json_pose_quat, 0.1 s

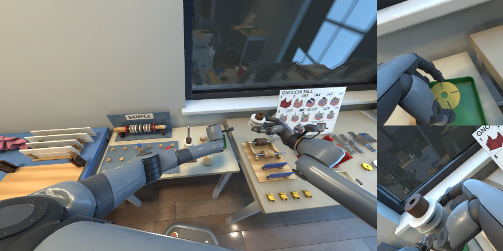R 549 -230 310, 32 89 -33, 92 -38 -13, 32, tips 17 12 124, 26 77 125, 6 45 63, -14 43 56. L 661 -94 58, 10 -33 -94, -92 -39 5, 32, tips 17 -12 124, 26 -78 125, 6 -45 63, -14 -43 57. Head 8 47. Camera 130 11 715, 67 10 -73, 15 -99 0
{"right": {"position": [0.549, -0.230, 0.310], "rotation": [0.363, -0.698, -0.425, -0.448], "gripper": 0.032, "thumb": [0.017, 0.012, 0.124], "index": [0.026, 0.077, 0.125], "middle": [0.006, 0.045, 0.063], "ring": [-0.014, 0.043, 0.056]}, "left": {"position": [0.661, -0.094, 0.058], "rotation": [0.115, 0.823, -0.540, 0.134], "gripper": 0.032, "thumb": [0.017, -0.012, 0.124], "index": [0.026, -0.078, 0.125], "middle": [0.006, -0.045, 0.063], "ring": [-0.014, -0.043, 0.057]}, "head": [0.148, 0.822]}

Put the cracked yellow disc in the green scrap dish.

{"right": {"position": [0.548, -0.229, 0.310], "gripper": 0.017, "thumb": [0.022, 0.041, 0.118], "index": [0.024, 0.050, 0.118], "ring": [-0.013, 0.043, 0.056]}, "left": {"position": [0.660, -0.094, 0.056], "rotation": [0.116, 0.822, -0.540, 0.135], "gripper": 0.017, "thumb": [0.019, -0.029, 0.122], "index": [0.025, -0.061, 0.122], "middle": [0.006, -0.045, 0.064], "ring": [-0.013, -0.043, 0.057]}}
